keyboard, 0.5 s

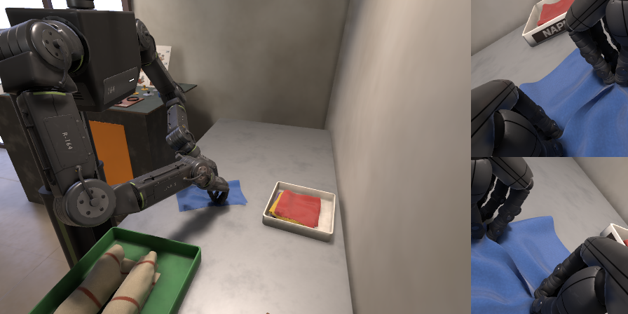R -54 563 739, -7 99 14, 80 -3 60, 0, tips 13 31 105, 17 41 105, 3 43 105, -10 38 102, -24 40 92. L -88 564 827, 4 99 -15, -100 3 -8, 0, tips 10 -33 104, 17 -43 106, 3 -47 105, -11 -38 102, -24 -40 92. Base. Camera 1383, 1 48 88, 100 -3 0

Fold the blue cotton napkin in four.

R> r23 L> r23
